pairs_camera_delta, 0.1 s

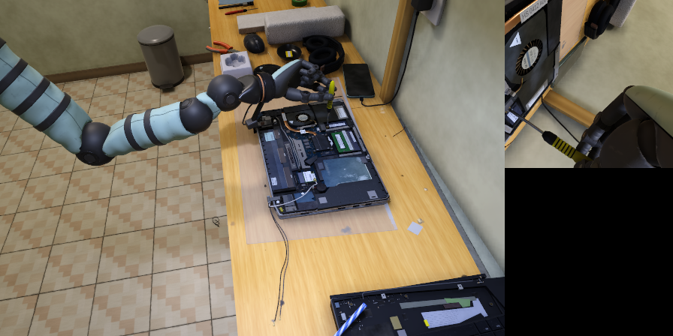R 172 -168 815, 95 28 -12, 29 -70 65, 4, tips 15 36 124, 21 55 125, 5 54 125, -12 43 56, -28 40 51. Base. Camera 610, -8 -68 -73

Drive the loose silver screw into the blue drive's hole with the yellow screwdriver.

position x=-2 y=+1 z=+3 rotation rx=+0.7 ry=+6.2 rz=+6.5 grip=-4 thumb thumb_x=+6 thumb_y=+33 thumb_z=-16 index index_x=-2 index_y=-19 index_z=-9 middle middle_x=+0 middle_y=-14 middle_z=-8 ring ring_x=+0 ring_y=+0 ring_z=+1 little little_x=+0 little_y=+0 little_z=+0 | base forward=+0 left=+0 turn_left=+0.0
